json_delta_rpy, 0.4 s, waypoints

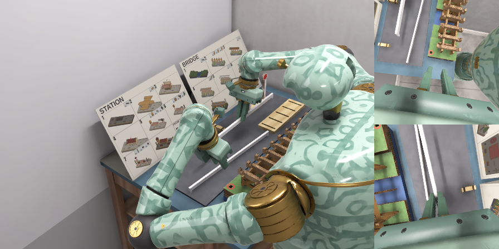R 522 -278 130, 1 25 -97, 100 -1 1, 7. L 359 60 233, -3 -42 -91, -100 8 -1, 22. Base. Camera -203 788 1037, 55 -59 -59, -75 -66 -5

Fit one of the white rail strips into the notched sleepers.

{"right": {"position": {"x": -145.4, "y": 33.0, "z": 70.8}, "rotation": {"roll": 0.3, "pitch": 0.5, "yaw": -1.3}, "grip": 0.07}, "left": {"position": {"x": 0.1, "y": 0.1, "z": 0.1}, "rotation": {"roll": 0.0, "pitch": -0.1, "yaw": 0.0}}, "base": {"forward": 0.1, "left": -0.1, "turn_left": 0.0}}
